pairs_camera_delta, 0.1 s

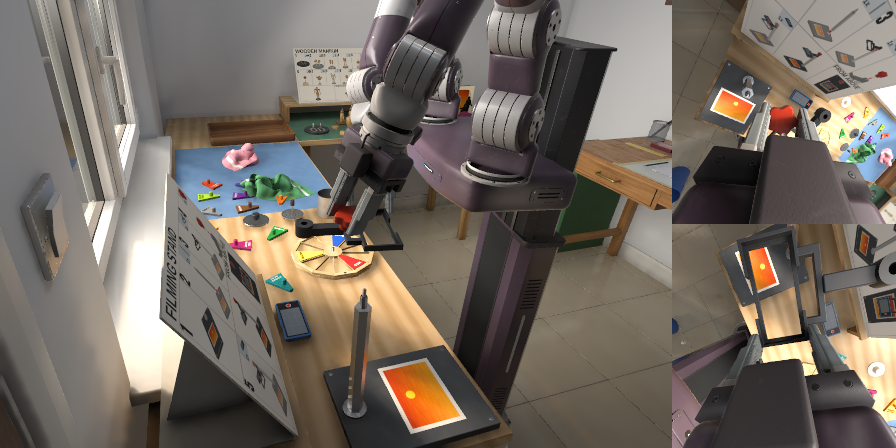R 64 -33 849, 2 98 17, -99 4 -13, 68. L 15 -10 642, -36 80 48, -62 -59 51, 38. Base. Camera 688, 4 -88 -48

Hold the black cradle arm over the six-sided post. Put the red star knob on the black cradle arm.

R: position x=+1 y=+0 z=-1 rotation rx=-0.1 ry=+0.0 rz=+0.1 grip=-10 | L: position x=+1 y=+0 z=-1 grip=-10 | base forward=-14 left=+16 turn_left=+5.3
